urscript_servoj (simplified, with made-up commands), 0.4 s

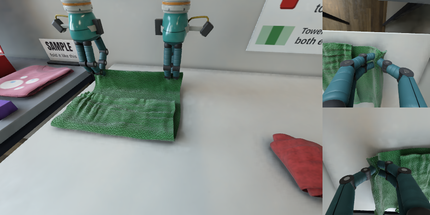R joints 86 26 -72 66 79 -85 -113, 546 -34 881, 6 -2 -100, -98 17 -6, 0, tips 0 -8 143, 12 8 145, -12 9 145. L joints 85 45 -79 70 -93 77 32, 577 188 880, 6 0 -100, 98 -18 6, 1, tips 0 9 142, 12 -9 145, -12 -9 145. Torso joints 483. Base. Head 0 40. Camera 193 0 1048, 77 0 -64, 0 -100 0
right: servoj([1.4963, 0.4536, -1.2497, 1.1548, 1.3719, -1.4795, -1.9779])
right: rq_move(255)
right: set_thumb([0.000, -0.008, 0.143])
right: set_index([0.012, 0.008, 0.145])
right: set_middle([-0.012, 0.009, 0.145])
left: servoj([1.4781, 0.7835, -1.3703, 1.2204, -1.6148, 1.3408, 0.5653])
left: rq_move(254)
left: set_thumb([0.000, 0.009, 0.142])
left: set_index([0.012, -0.009, 0.145])
left: set_middle([-0.012, -0.009, 0.145])
set_torso([0.483])
set_base([0.000, 0.000, 0.0000])
set_head([-0.0012, 0.6995])

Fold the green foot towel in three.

right: servoj([1.4996, 0.5329, -1.2532, 1.4136, 1.3113, -1.4972, -1.7926])
right: set_thumb([0.000, 0.009, 0.133])
right: set_index([0.012, -0.006, 0.139])
right: set_middle([-0.012, -0.006, 0.138])
left: servoj([1.4711, 0.9255, -1.3608, 1.4949, -1.6705, 1.3031, 0.7137])
left: rq_move(255)
left: set_thumb([0.000, -0.007, 0.134])
left: set_index([0.012, 0.005, 0.138])
left: set_middle([-0.012, 0.005, 0.139])
set_base([0.000, 0.000, -0.0001])
